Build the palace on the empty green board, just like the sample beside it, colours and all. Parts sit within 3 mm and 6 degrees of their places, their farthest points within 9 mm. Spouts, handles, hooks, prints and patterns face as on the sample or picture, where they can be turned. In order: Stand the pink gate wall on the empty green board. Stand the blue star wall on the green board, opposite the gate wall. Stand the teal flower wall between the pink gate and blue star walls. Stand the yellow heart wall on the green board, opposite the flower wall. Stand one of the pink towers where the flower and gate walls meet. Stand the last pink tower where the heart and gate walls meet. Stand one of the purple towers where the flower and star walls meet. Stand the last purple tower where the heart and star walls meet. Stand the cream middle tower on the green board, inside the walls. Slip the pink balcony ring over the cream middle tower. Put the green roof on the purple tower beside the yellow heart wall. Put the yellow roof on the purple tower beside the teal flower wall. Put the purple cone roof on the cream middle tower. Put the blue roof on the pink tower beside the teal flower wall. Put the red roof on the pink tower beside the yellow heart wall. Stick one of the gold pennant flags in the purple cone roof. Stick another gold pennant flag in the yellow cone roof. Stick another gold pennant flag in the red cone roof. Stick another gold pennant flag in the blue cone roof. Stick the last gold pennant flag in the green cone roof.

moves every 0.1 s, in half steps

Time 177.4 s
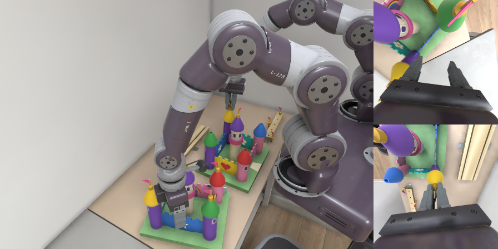C536 R539649478500600500406500534012e585545451 L484656359500600500532500405064e517537359

hold
hold
R504498501
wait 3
R502502499
R502506499
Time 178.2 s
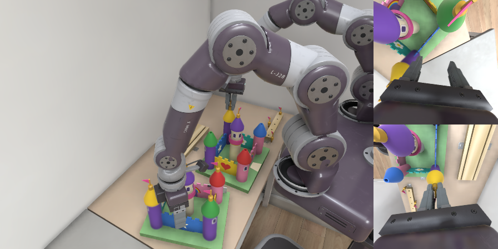C536 R539649478500600500406500534012e585545451 L484656359500600500532500405064e517537359

R504510499
R504514501
R503498501
hold
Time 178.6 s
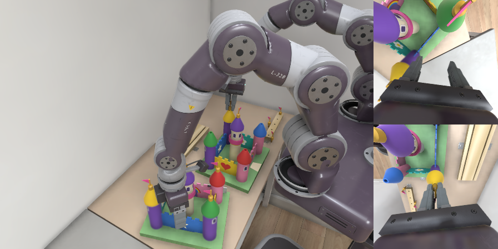C536 R539650478500600500406500534012e584546451 L484656359500600500532500405064e517538359

hold
hold
R504500499
hold
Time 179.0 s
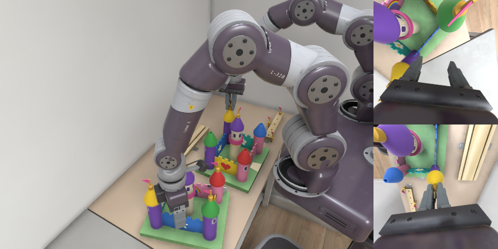C536 R539649478500600500406500534012e584546451 L484656359500600500532500405064e517537359

R502500499500500500514
hold
hold
R504500501
hold
